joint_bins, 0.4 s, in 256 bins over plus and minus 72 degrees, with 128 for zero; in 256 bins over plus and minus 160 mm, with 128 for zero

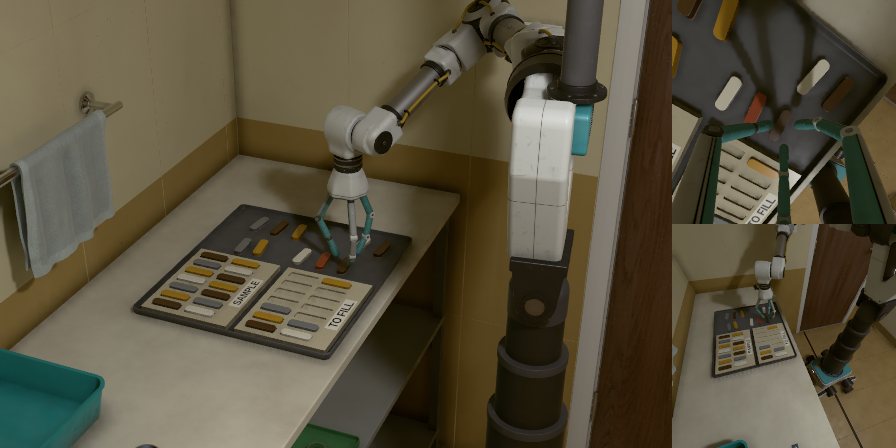R joints 84 70 -117 123 68 -64 -117, 425 -337 39, 0 1 -100, -100 7 0, 38, tips 0 -25 199, 22 13 199, -22 13 199. Torso joints 441. Base. Camera -88 1541 1188, 24 -84 -48, -96 -27 -1

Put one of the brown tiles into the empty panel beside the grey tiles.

127 127 127 127 128 129 128 55 128 128 128 128 128 128 128 128 128 128 128 128 128
